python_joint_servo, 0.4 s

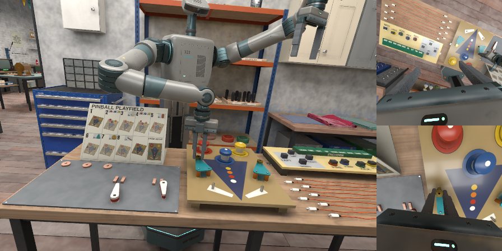R joints 69 41 -90 112 -110 83 -66, 528 -183 88, 0 1 -100, 66 75 0, 23. L joints 120 35 -97 83 -67 103 -130, 631 231 533, 0 0 -100, 0 -100 0, 128. Torso joints 834. Base. Camera 1130 -598 452, -82 48 -30, 48 87 7
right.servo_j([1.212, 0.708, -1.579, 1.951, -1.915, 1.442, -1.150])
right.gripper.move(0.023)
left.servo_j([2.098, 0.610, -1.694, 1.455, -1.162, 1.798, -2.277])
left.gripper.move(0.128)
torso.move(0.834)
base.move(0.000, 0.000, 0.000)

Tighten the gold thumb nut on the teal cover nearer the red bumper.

right.servo_j([1.111, 0.702, -1.442, 1.948, -1.955, 1.532, -0.090])
right.gripper.move(0.000)
